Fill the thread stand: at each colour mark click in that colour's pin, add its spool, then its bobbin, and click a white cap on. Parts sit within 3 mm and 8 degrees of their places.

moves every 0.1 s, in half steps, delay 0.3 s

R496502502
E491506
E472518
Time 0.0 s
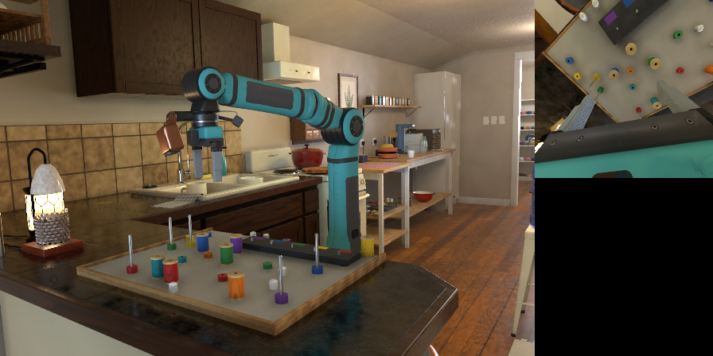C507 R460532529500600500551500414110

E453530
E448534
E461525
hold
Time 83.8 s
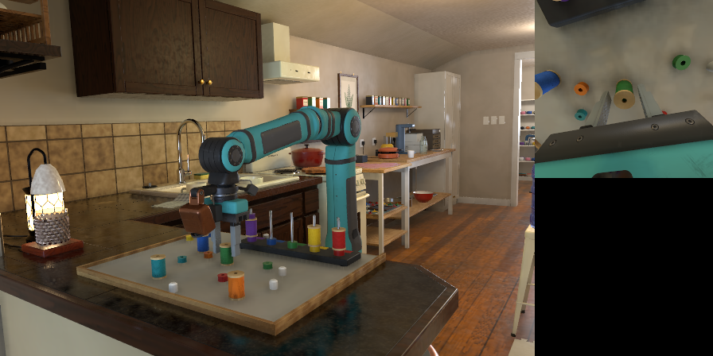C507 R472574507500600500580500440048

R496496501500500500490
R497482500500500500490
R509460506
R530436513
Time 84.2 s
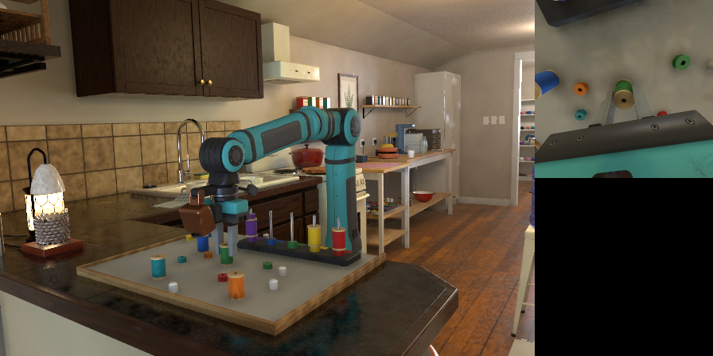C507 R472574507500600500580500440030

R555422524
R577422533
R589426539
R596432538
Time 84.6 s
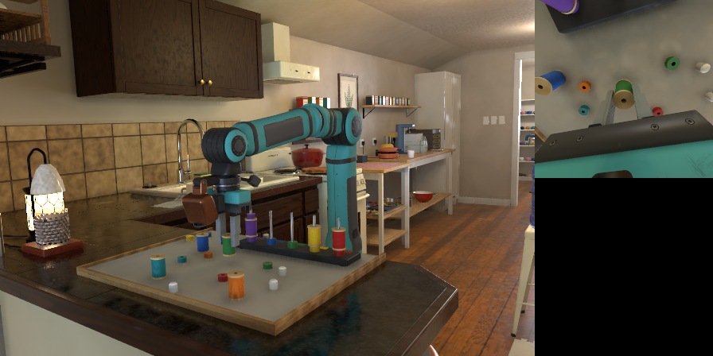C507 R473569507500600500580500440030

R599436539
R599438539
R596444538
R590452538
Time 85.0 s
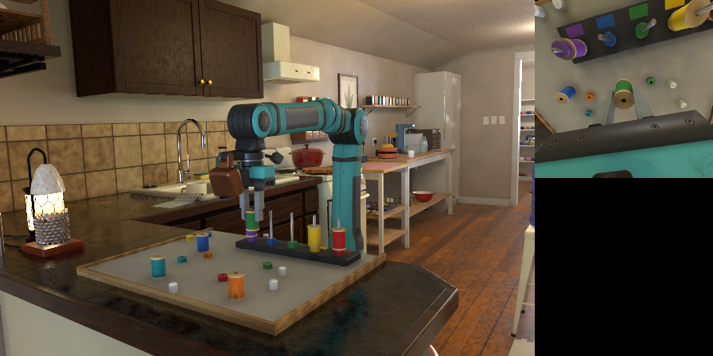C507 R490554514499600500580501440030

R573470531
R551490522
R526506511
R510510503
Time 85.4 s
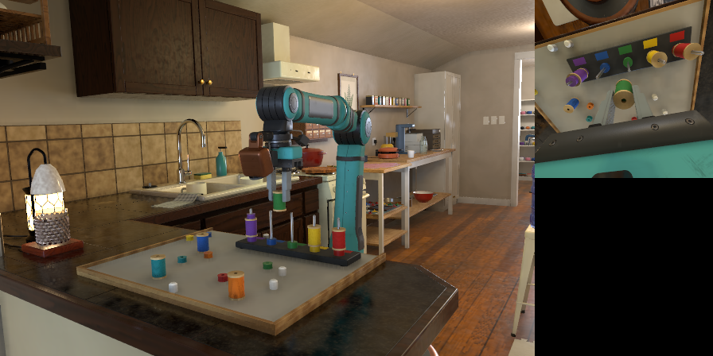C507 R506544520499600500580501440030

hold
hold
R497502502
hold
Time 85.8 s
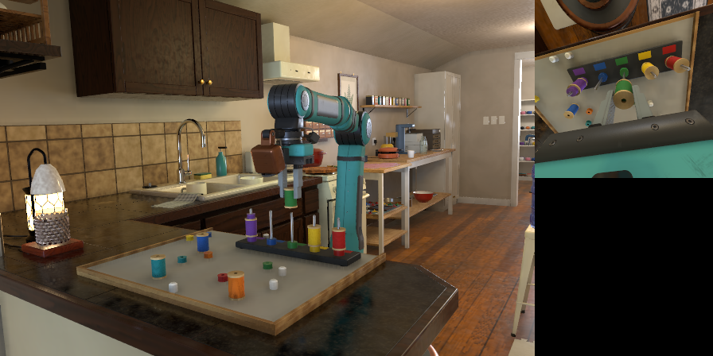C507 R511544522500600500580500440030

hold
hold
R494512499
R494522499
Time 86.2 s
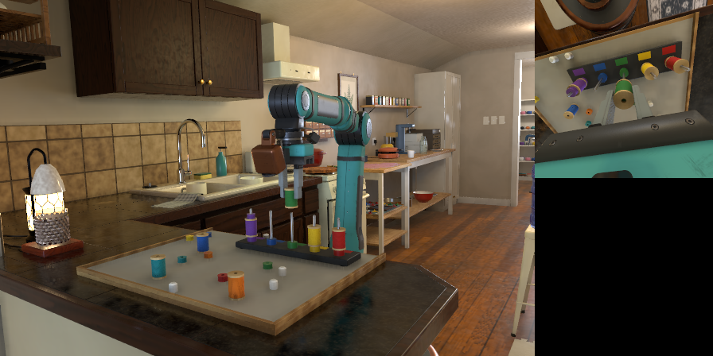C507 R512544523500600500580500440030

R496530501
R496534501
R497548500
R497564500
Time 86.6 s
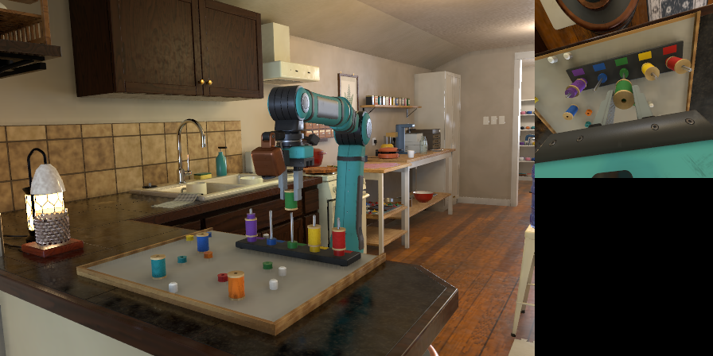C507 R511545522500600500580500440030

R497580500
R496586501
R496576501
R496558501
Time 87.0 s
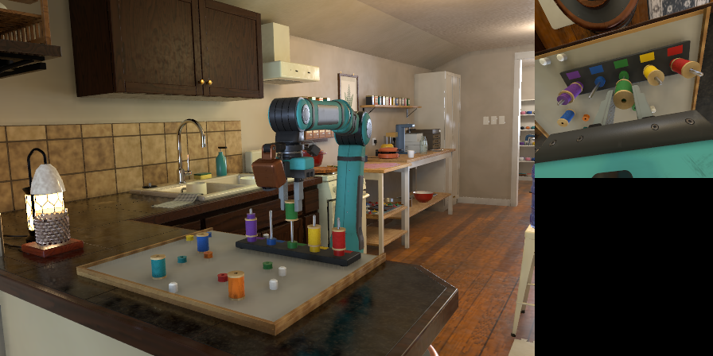C507 R512554522500600500580500440030

R496534501
R496518501
hold
hold
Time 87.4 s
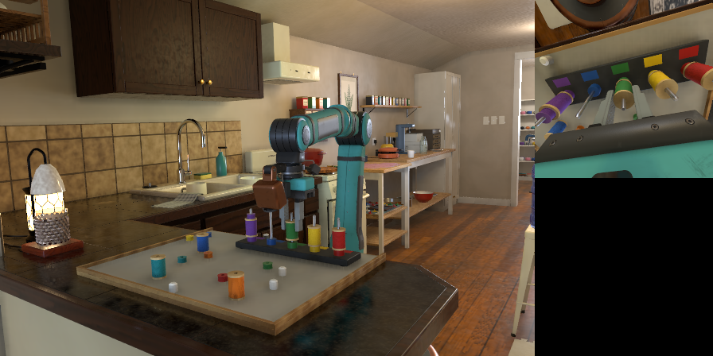C507 R511564522500600500580500440030

R496504501502500499515
hold
hold
hold
R497494500
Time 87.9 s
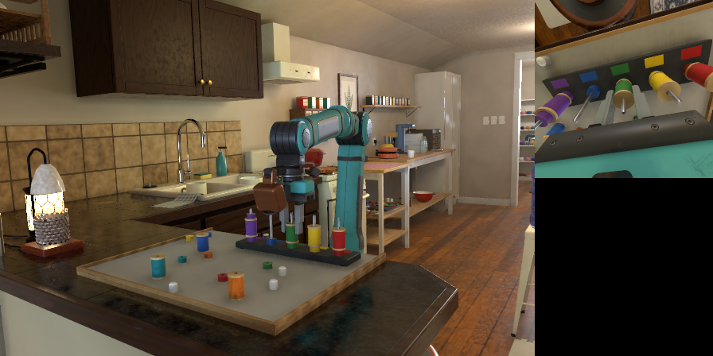C507 R511566522500600500580500440033

R497480500
R496452501
R496422501
R482408503
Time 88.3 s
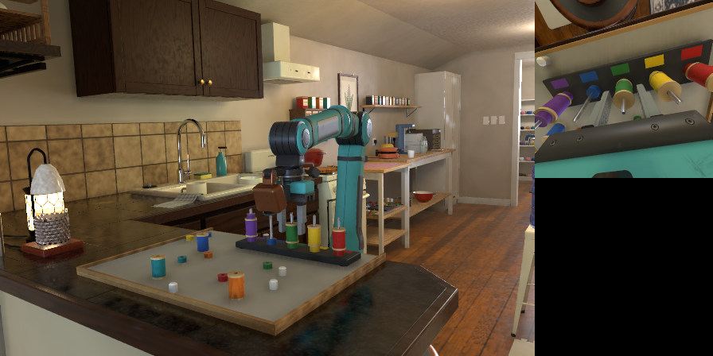C507 R511566522500600501580500440045

R463414507
R434442515
R403478520
R384510524
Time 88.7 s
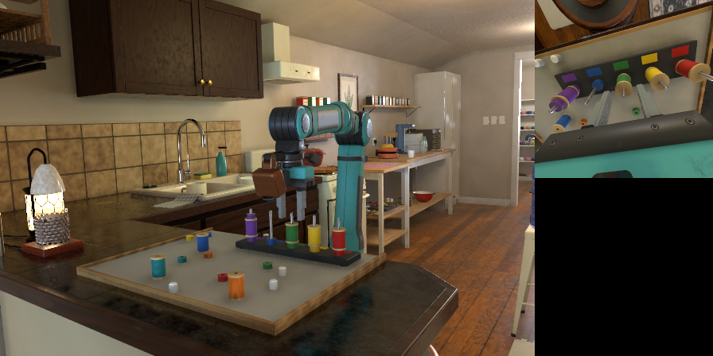C507 R511555522500600500580500440045

R373534527500500500500
R372546529500498500503
R372550529
R373552530
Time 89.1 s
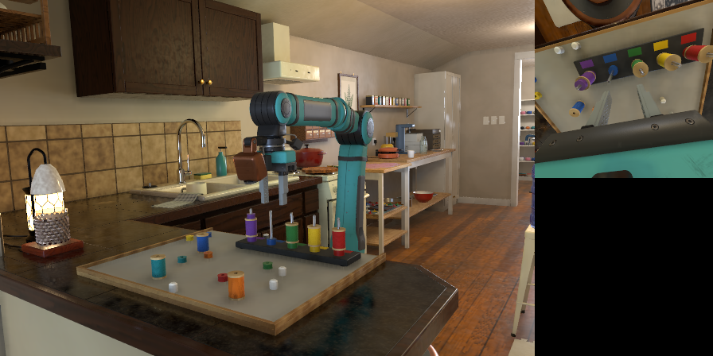C507 R501548525500600500580500440045

R373552529
R377550528
R382548525
R401542521
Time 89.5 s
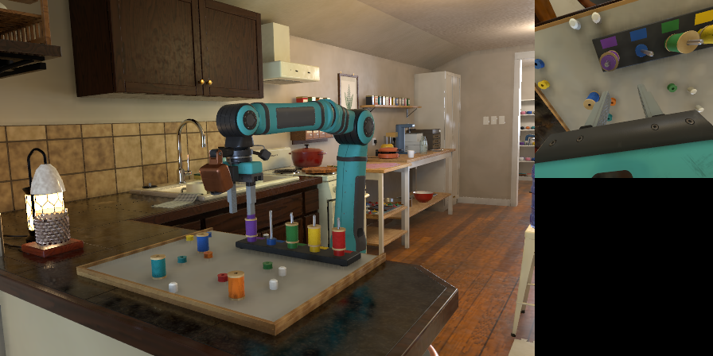C507 R478555530501600500581499441048

R425532516
R453522510
hold
hold
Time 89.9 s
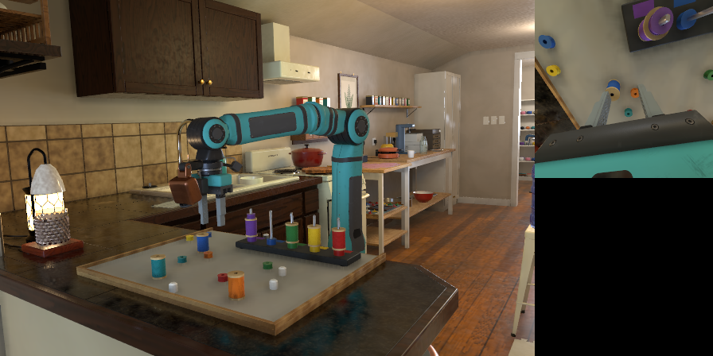C507 R459563534501600500581499441048

hold
hold
hold
R496526501
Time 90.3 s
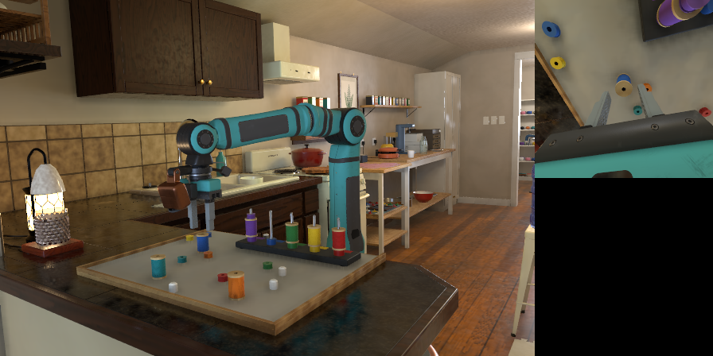C507 R453565535500600500581500441048

R496548501
R497558502
R498552501
R497532500
R497518500
